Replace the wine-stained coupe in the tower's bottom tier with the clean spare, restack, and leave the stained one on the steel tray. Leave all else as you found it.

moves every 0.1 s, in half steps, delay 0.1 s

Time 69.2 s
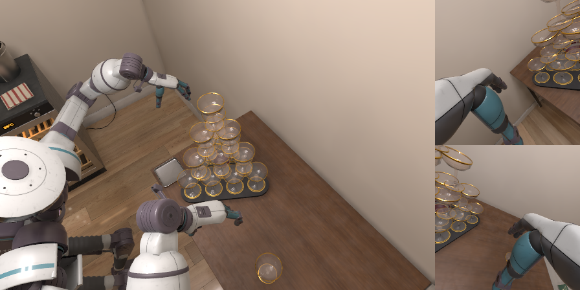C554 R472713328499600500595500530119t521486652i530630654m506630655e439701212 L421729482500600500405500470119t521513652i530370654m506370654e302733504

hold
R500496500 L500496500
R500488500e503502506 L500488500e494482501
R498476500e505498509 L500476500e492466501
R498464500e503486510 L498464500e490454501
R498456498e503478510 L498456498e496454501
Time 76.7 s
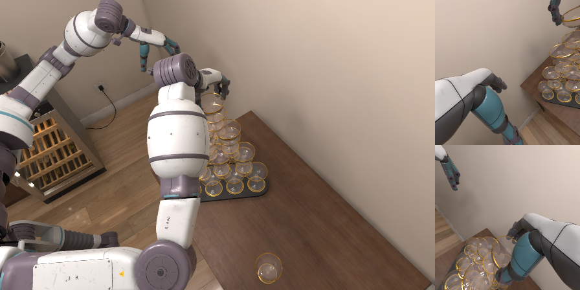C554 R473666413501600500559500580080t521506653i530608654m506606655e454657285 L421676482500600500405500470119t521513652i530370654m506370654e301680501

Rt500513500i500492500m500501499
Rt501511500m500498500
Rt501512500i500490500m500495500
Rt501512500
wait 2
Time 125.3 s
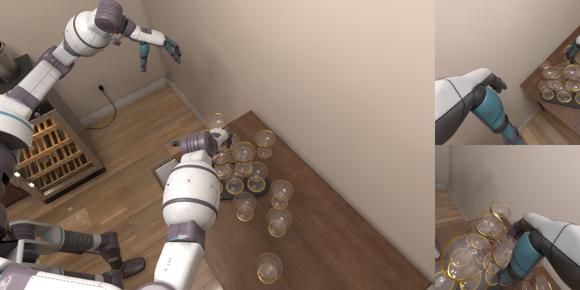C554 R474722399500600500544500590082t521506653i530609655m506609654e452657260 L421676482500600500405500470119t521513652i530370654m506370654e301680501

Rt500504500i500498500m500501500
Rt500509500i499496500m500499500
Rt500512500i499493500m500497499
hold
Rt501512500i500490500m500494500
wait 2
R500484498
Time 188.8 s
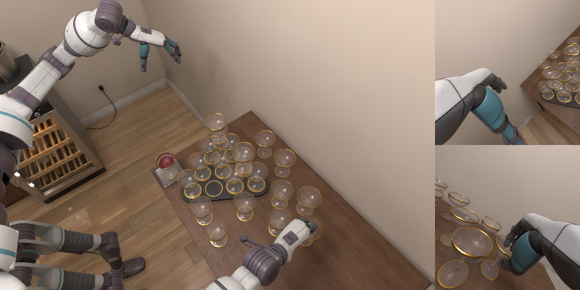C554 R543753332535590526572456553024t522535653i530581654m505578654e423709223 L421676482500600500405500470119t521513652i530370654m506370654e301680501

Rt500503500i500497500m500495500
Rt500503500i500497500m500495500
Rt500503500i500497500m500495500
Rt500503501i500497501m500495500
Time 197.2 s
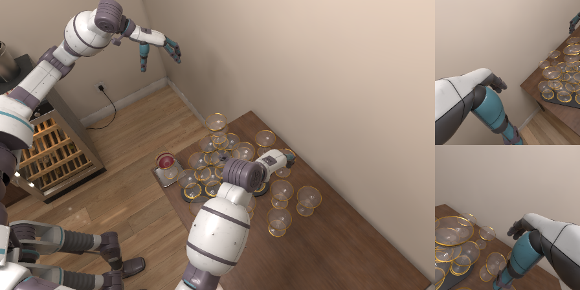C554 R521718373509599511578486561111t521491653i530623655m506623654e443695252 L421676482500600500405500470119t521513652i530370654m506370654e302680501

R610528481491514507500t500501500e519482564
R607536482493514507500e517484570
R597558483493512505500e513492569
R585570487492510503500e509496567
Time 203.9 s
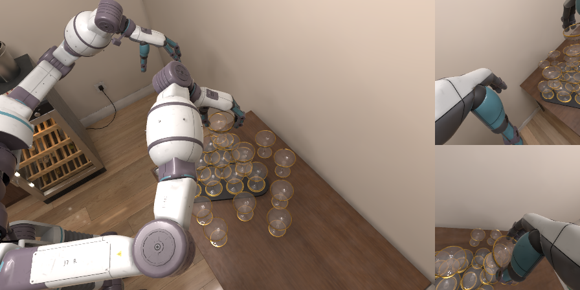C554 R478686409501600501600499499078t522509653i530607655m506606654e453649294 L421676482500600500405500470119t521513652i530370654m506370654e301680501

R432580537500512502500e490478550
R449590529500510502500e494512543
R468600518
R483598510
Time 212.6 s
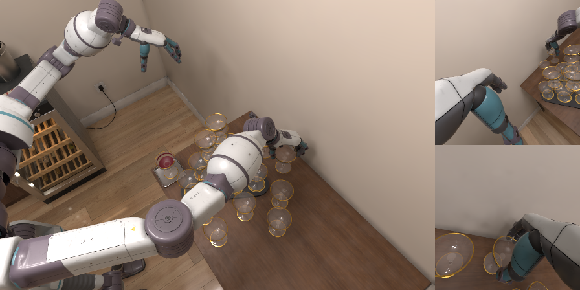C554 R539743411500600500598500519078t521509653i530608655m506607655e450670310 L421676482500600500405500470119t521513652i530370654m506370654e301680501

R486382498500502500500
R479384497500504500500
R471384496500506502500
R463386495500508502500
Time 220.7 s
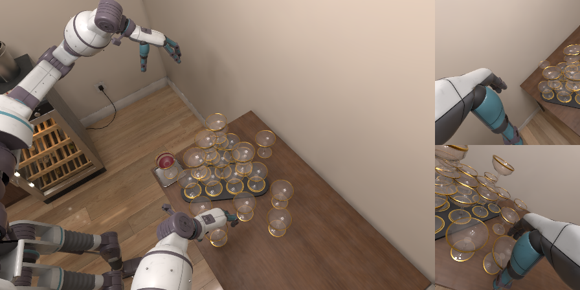C554 R468754338500600500588500548110t522493653i530623655m506623655e434658216 L421676482500600500405500470119t521513652i530370654m506370654e301680501

Rt500507500i500493500m500494500
Rt500509500i500491500m500491500
Rt499510500i500490500m500490500
Rt499510500i500490500m500489500
Rt500510500i500490500m500489500
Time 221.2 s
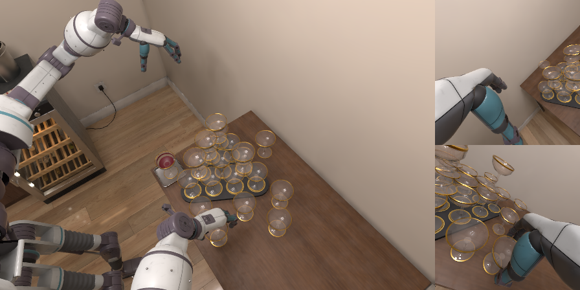C554 R468754338500600500588500548090t522503654i530613655m506614655e434658216 L421676482500600500405500470119t521513652i530370654m506370654e301680501

Rt500498500i500490500m500489500
Rt500501500i500499500m500501500
Rt500508500i500498500
Rt501516500i500498500m500503499
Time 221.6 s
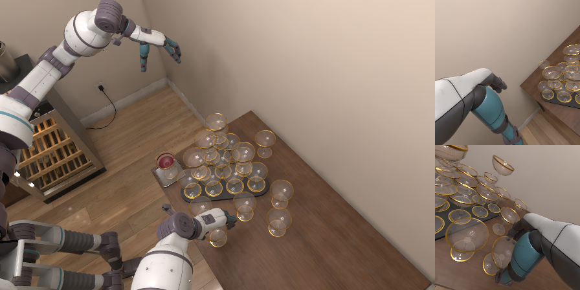C554 R468754338500600500588500548080t521504653i530605655m506604655e434658216 L421676482500600500405500470119t521513652i530370654m506370654e301680501

Rt501512500i500495500m500499499
Rt501511500i500490500m500494499
hold
hold
R500486500t500511500
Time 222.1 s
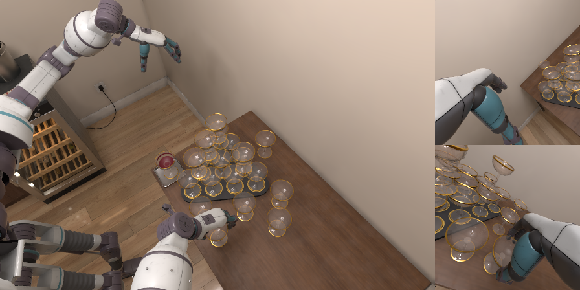C554 R468754338500600500588500548078t522508653i530607655m506606654e434658216 L421676482500600500405500470119t521513652i530370654m506370654e301680501

R500466500
R500434502e495462491
R499410504e495450493
R499392510500496500500e493442491
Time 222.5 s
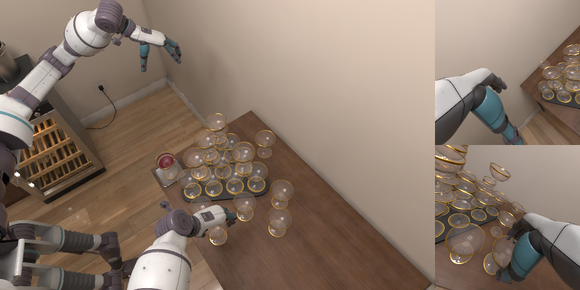C554 R468745338500600500588500548078t521508653i530607655m506606654e433655215 L421676482500600500405500470119t521513652i530370654m506370654e301680501

R500388518500490502500e493444495
R502386530500482502500e497442504
R504392542500478500500e505446520
R504406562500474500500e515448534
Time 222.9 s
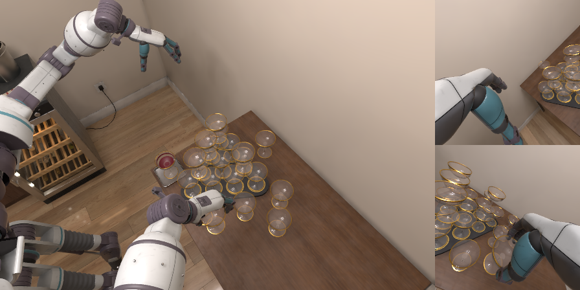C554 R469726342500600500585500553078t521508653i530607655m506606654e432644214 L421676482500600500405500470119t521513652i530370654m506370654e301680501

R507420580500472500500e525450555
R511444597500470500500
R510472608500470500500
R513494615500470500500
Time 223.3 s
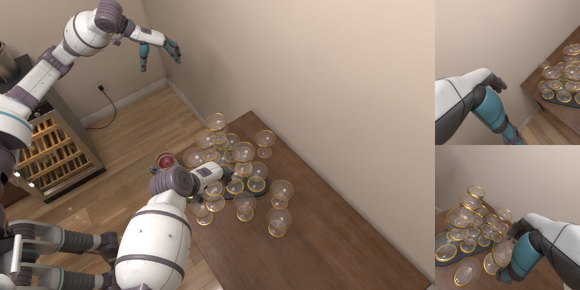C554 R470709359500600500571500571078t521508653i530607655m506606654e436634224 L421676482500600500405500470119t521513652i530370654m506370654e301679501

R513504615500470500500
R511512614502472500500e540502602
R509514612502474500500e534502600
R510522606502476500500
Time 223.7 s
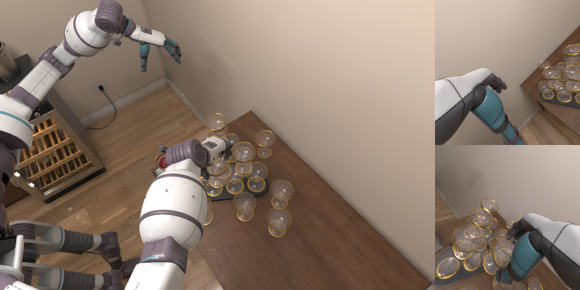C554 R472710383500600500555501584078t521508653i530607655m506606654e445633245 L421676482500600500405500470119t521513652i530370654m506370654e301679501

R511524595502480500500
R506538560502488500500
R503536526
R502520502
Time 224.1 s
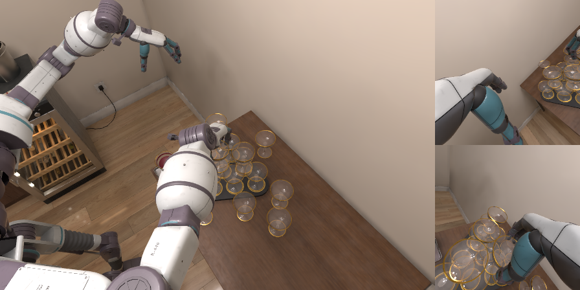C554 R474716399499600499544501590078t521508653i530607655m506606654e451637262 L421676482500600500405500470119t521513652i530370654m506370654e301679501

hold
hold
hold
hold
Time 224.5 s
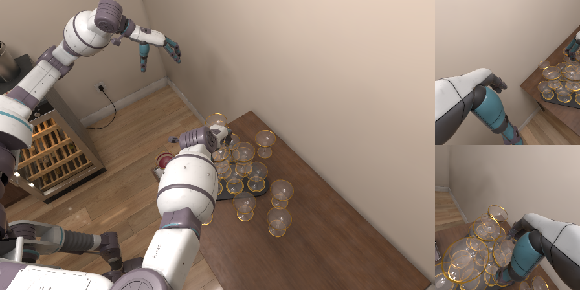C554 R474717399500600500544500590078t521508653i530607655m506606654e451639262 L421676481500600500405500470119t521513652i530370654m506370654e301679501

hold
R502504500
R502510500
R502518500
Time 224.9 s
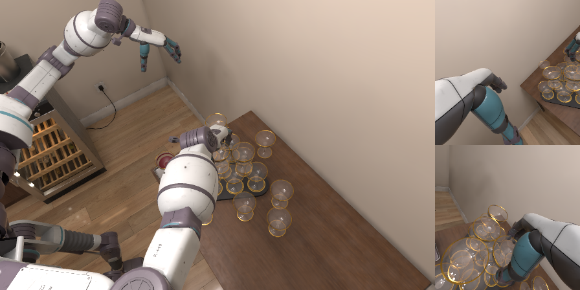C554 R474718399500600500545500590078t521508653i530607655m506606654e451639263 L421676482500600500405500470119t521513652i530370654m506370654e301679501

R502524500
R502522500502500500500
R500516500
hold
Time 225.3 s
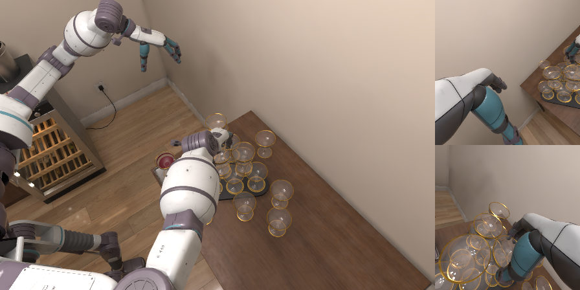C554 R474723399500600501545499590078t521508653i530607655m506606654e451641263 L421676482500600500405500470119t521513652i530370654m506370654e301679501

hold
hold
hold
R500502500500498500500t501509500i499493500m501497500
Rt500503500i500498500m500499500
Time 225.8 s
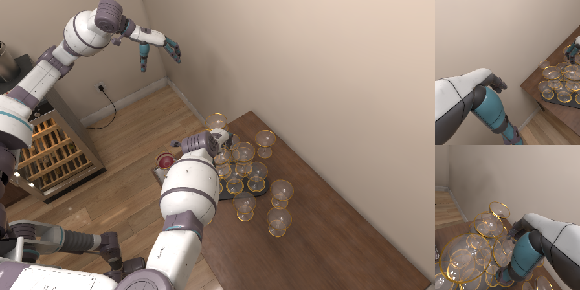C554 R474723399500600501544499590078t521508653i530607655m506606654e451642263 L421676482500600500405500470119t521513652i530370654m506370654e301679501

Rt500499500i500501500m500501500
hold
R500500500t500499500i500501500m500501500
R500496500i500501500m500501500
R500484500t500497500i500503500m500503500
R500470500t500493500i500506500m500507500e498478500
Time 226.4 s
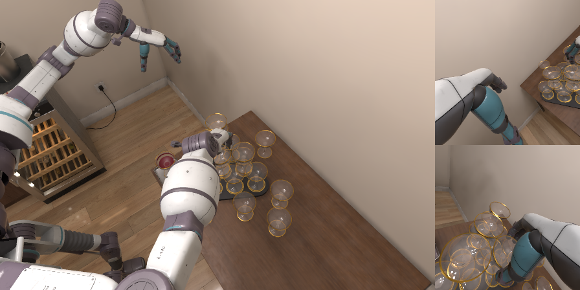C554 R474723399500600501544499590082t521506653i530609655m506608654e451642262 L421676482500600500405500470119t521513652i530370654m506370654e301679501

R500460500t500490500i500509500m500510500
R500462500m500509500
R500476500t500497500i500504500
hold
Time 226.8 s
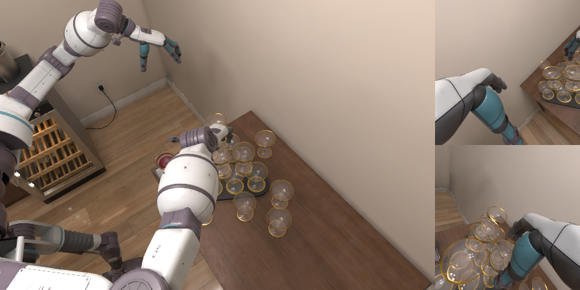C554 R474715399500600501544499590102t521496653i530618655m505619654e451638262 L421676482500600500405500470119t521513652i530370654m506370654e301680501

R500500500500502502500
hold
hold
hold
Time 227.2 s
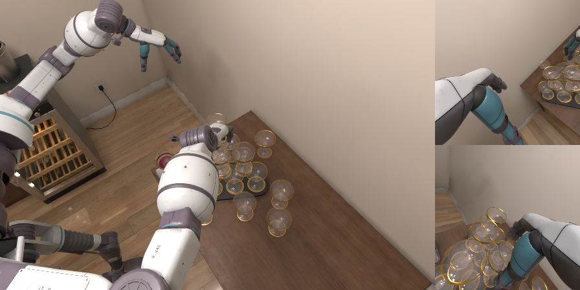C554 R474715399499600501545499589103t521496653i530619655m505620654e451638262 L421676482500600500405500470119t521513652i530370654m506370654e301680501

R502484500t500503500i500497500m500496500
R505468495t500507500i500494500m500493500
R528452480498506500500t500509500i500491500m500490500
R551454461495512505500t500510500i500490500m500489500
R575476442493518507500t500511500i500489500m500489500e493484475
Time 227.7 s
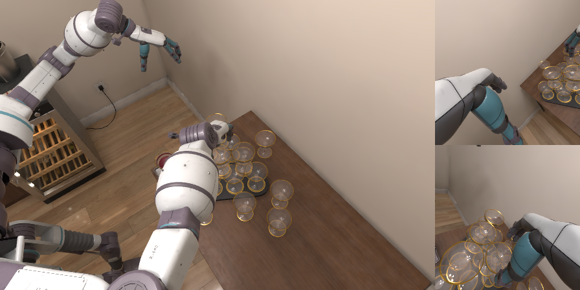C554 R475711399499600501545499589093t521501653i530615655m506615654e450635260 L421676482500600500405500470119t521513652i530370654m506370654e301680501

R586506432491522507500t500511500i500489500m500489500e495498476
R593526429491524507500t500510500i500489500m500489500e498508482
R596528431491526509500t500509500i500490500m500489500e498510486
R596532431491528509500t500509500i500490500m500490500
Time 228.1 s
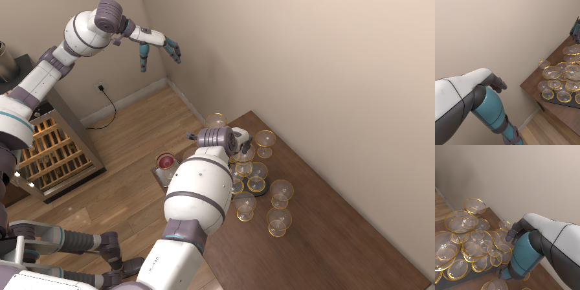C554 R492709385494600496558507581062t521516653i530599655m506599654e449634256 L421676482500600500405500470119t521513652i530370654m506370654e301680501

R594532431489530510500t500509500i500489500m500494500
R594532431489530508500t500509500i500494500m500495500
R592534431489530508500t500499500i500498500m500499500
R590542432489528508500t500503499i500496499m500496500e506514517
